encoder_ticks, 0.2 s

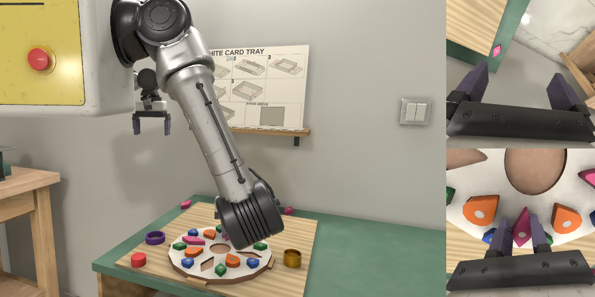R joints -21 26 1 114 24 -91 9, 273 -357 888, 0 0 -100, -1 100 0, 29. L joints 73 7 -82 97 74 -98 88, 442 -76 1166, 0 0 -100, 0 100 0, 94. Torso joints 550. Base. Camera -552 -378 1290, 98 6 -18, 6 -100 1
1810,2341,2060,3346,2325,1008,2147,29,2881,2123,1116,3150,2890,935,3049,94,550,0,0,2048

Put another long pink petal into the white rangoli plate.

1811,2340,2059,3343,2325,1010,2146,44,2881,2123,1116,3150,2890,935,3049,94,550,0,0,2048
